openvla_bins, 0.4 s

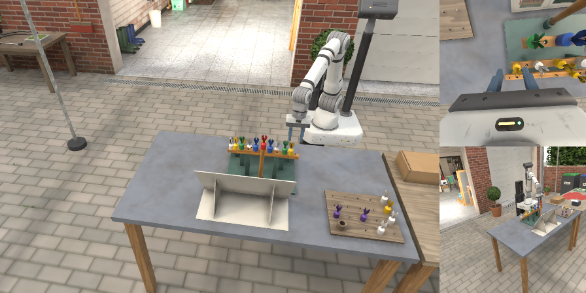R 370 -38 1479, -1 87 50, -99 -9 14, 42. Base. Camera 1126, -1 -78 -62

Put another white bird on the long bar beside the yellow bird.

194 157 107 134 129 128 98 128 128 128
